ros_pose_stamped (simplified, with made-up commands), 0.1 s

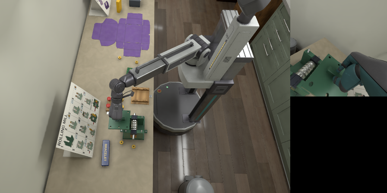R 586 514 234, 1 -1 -100, 6 100 -1, 0, tips 15 35 121, 17 59 122, 7 33 70, -8 28 64, -17 31 56. Base. Camera 512 961 1370, -7 -47 -88, -100 3 6
pose: {position: {x: 0.5859, y: 0.5137, z: 0.2345}, orientation: {x: 0.029, y: 1.000, z: -0.004, w: 0.006}}
gripper: {position: 0.0000}
thumb: {thumb_x: 0.0155, thumb_y: 0.0347, thumb_z: 0.1214}
index: {index_x: 0.0166, index_y: 0.0590, index_z: 0.1217}
middle: {middle_x: 0.0067, middle_y: 0.0327, middle_z: 0.0701}
ring: {ring_x: -0.0079, ring_y: 0.0284, ring_z: 0.0643}
little: {little_x: -0.0170, little_y: 0.0307, little_z: 0.0562}
base: {forward: 0.0000, left: 0.0000, turn_left: 0.000}

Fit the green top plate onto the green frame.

pose: {position: {x: 0.5468, y: 0.5156, z: 0.2407}, orientation: {x: 0.034, y: 0.999, z: -0.004, w: 0.006}}
thumb: {thumb_x: 0.0217, thumb_y: 0.0708, thumb_z: 0.1003}
index: {index_x: 0.0233, index_y: 0.0233, index_z: 0.1036}
middle: {middle_x: 0.0067, middle_y: 0.0327, middle_z: 0.0699}
ring: {ring_x: -0.0083, ring_y: 0.0286, ring_z: 0.0635}
little: {little_x: -0.0165, little_y: 0.0307, little_z: 0.0569}
base: {forward: 0.0001, left: -0.0001, turn_left: 0.000}
